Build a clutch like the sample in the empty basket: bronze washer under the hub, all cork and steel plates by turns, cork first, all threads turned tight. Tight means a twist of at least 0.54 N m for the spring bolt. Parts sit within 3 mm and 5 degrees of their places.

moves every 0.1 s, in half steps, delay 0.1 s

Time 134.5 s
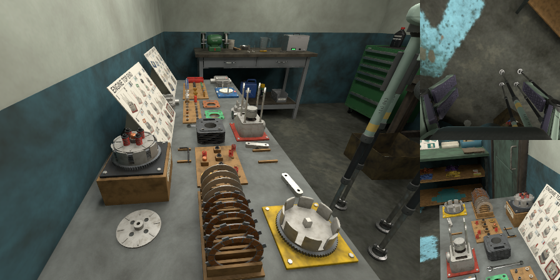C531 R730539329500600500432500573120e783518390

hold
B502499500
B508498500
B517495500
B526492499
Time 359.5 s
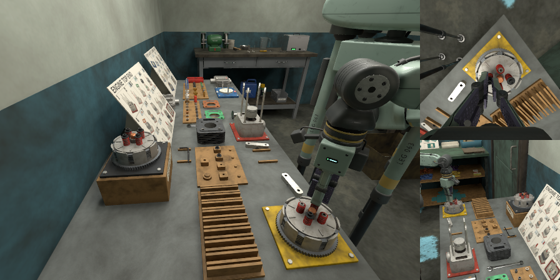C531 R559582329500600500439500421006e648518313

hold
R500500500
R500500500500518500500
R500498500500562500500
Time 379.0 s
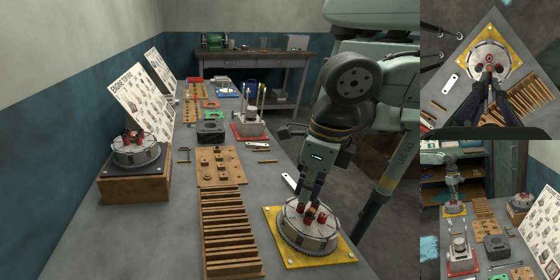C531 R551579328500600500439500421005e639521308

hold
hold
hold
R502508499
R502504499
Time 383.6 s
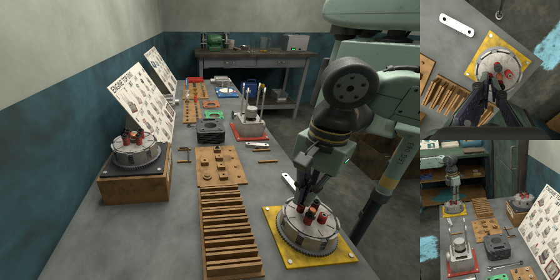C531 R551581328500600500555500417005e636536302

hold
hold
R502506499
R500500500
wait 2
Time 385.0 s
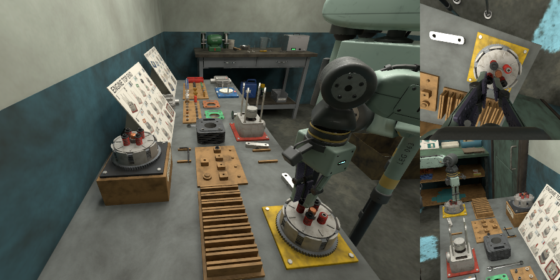C531 R551581328501600500541500409012e636535302

R503498500500390500500
R503498500500384500500e515442527
R501500502500382500500e507468515
R501500502498384501500e504492505
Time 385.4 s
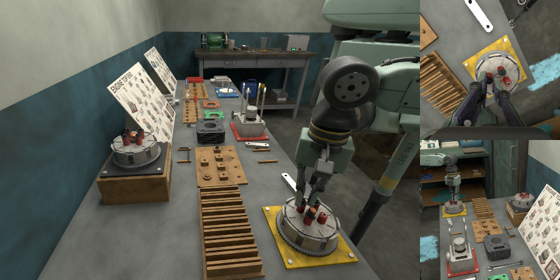C531 R552581328501600500595499467012e639524306

R500500503498384501500e503500500
R498500501500384500500e502500499
R498500501500384500500e499500498
R500500500500386500500e499502498
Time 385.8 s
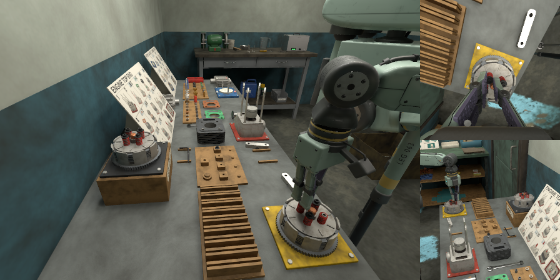C531 R552581329500600500586500552012e639523307

R498500501500384500500e502500499
R498500501500386500500e498496501
R498500501500384500500e497504497
R498500501500382500500e499502498
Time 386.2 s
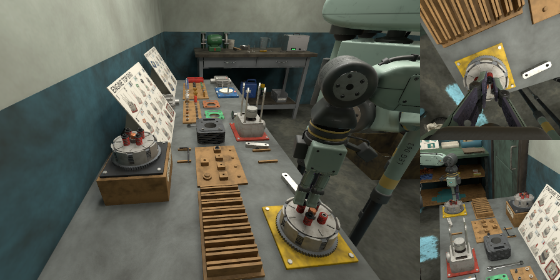C531 R551581329501600500516500599012e639523307

R497500500500384500500e500496500
R499500498500386500500e499502498
R499500498500384500500e500500500
R499500498500384500500e500500500
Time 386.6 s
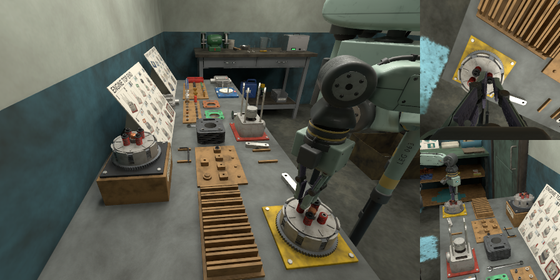C531 R551581329501600500434500575012e638523306

R499500498500386500500e499508496
R499500498498386501500e501498502
R500500500500386500500e501498502
R502500499500384500500e501498502
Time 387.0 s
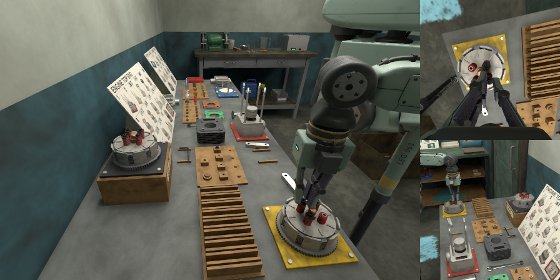C531 R551581328500600500400500499012e638523306

R500502497500382500500e501496502
R502504499500388500500
R502504499500426500500
R500502500500468500500
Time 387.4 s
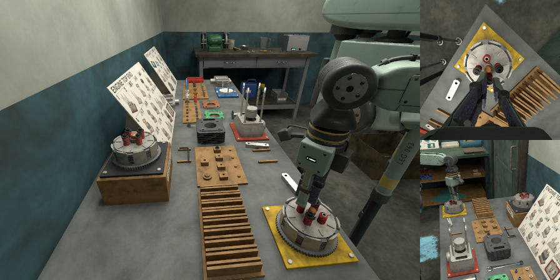C531 R551581328501600500433500425012e639520308

hold
hold
R500500500500500500488
hold
hold
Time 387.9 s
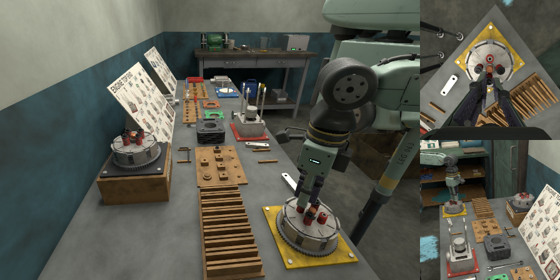C531 R551581328501600500439501421012e639519308

hold
hold
hold
R500500500500504500500
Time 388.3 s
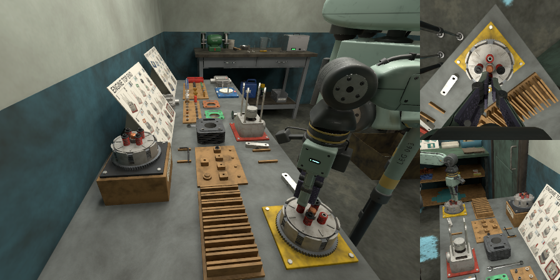C531 R551581328501600500439501421005e639519308

R500500500500540500500
R500498500500586500500
R500498500500610500500e490552477
R498498501500616500500
